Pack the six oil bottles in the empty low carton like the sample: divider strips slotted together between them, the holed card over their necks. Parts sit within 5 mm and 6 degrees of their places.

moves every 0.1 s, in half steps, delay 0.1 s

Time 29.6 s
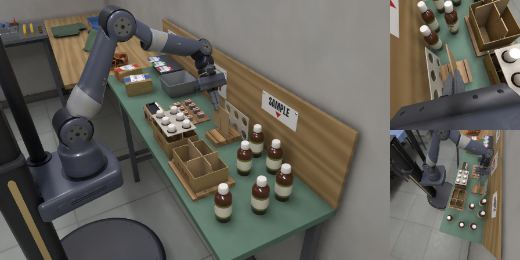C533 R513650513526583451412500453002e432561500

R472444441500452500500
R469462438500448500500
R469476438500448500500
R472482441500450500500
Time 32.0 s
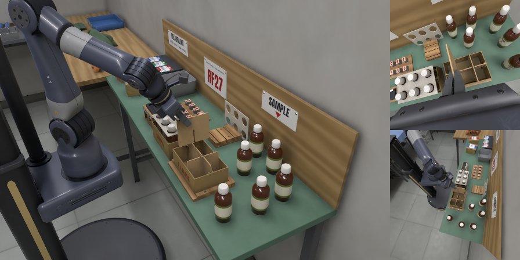C533 R486632462549584522542499409002e386546474

hold
hold
R502510499500498497500
R503520498
R502526496
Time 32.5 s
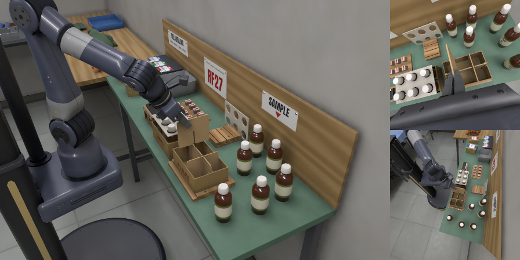C533 R486635462549584523543499410002e387546474

R502530499
R500542500
R500556500
R500562500
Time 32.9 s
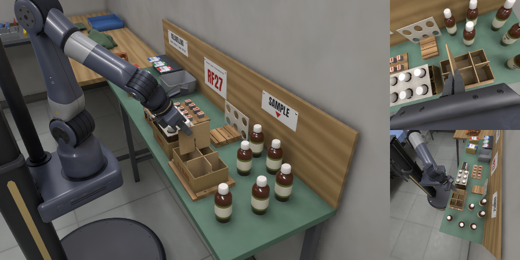C533 R487642461550584523544499410002e391546472

R500564500
R500558500
R500548500
R500534500
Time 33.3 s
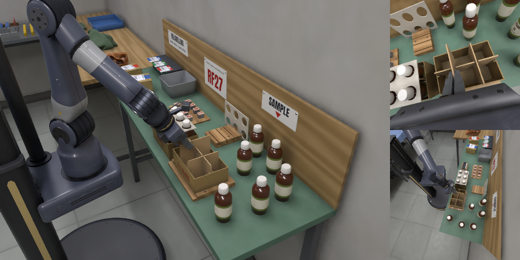C533 R487656461550584523544499410002e401547469

R499522498500500500514
R500510500
hold
hold
